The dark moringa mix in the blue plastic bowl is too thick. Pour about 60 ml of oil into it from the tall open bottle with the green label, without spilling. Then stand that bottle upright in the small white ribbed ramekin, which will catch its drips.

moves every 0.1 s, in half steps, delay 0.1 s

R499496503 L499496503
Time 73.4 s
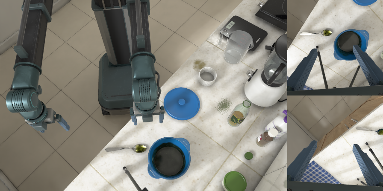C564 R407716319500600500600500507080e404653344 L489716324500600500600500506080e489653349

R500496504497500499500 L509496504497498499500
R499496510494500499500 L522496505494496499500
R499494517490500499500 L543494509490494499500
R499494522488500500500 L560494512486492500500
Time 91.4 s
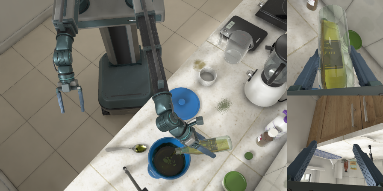C564 R404761355504571430600500506080e399716424 L552756308572563472508453412058e504716350

hold
hold
hold
hold
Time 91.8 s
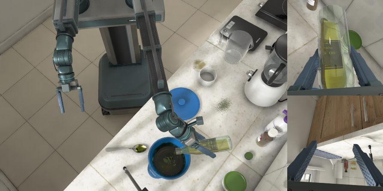C564 R404761355504571430600500506080e399716424 L552756308572563472508453412058e504716350

hold
hold
hold
hold
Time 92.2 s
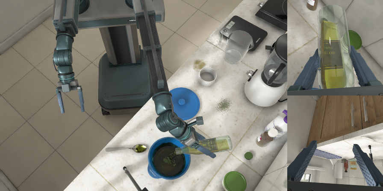C564 R404761355504571430600500506080e399716424 L552756308572563472508453412058e504716350

hold
hold
hold
L498496504498500501500
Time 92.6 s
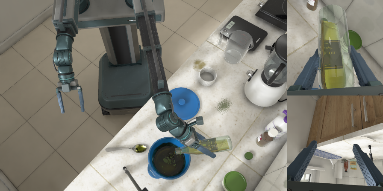C564 R404761355504571430600500506080e399716424 L552756308572563472508453412058e504716350

L498496508494496501500
L498496515489490505500
L497496518483484506500
L495496522479482508500
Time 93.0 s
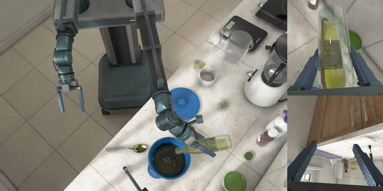C564 R404761355504571430600500506080e399716424 L552756309572563472511449415058e503716351

L493496523478480509500
L493496523478480509500
L494496520479482508500
L493496519481484507500
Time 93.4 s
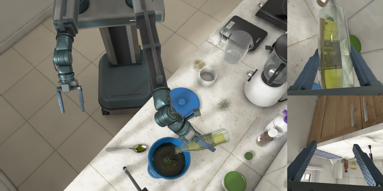C564 R404761355504571430600500506080e399716424 L551756313572563472526438426058e502716355

L492496514484486505500
L495496510489490505500
hold
hold
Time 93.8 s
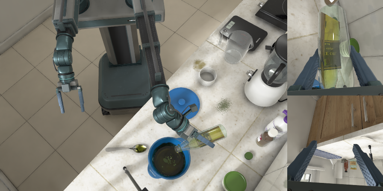C564 R404761355504571430600500506080e399716424 L550756316572563472536432436058e501716358

hold
hold
hold
hold
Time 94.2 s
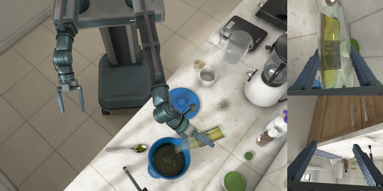C564 R404761355504571430600500506080e399716424 L550757316572563472536431437058e501716358

hold
hold
hold
hold
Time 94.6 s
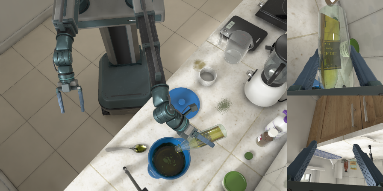C564 R404761355504571430600500506080e399716424 L550757316572563472536431437058e501716358

hold
hold
hold
hold
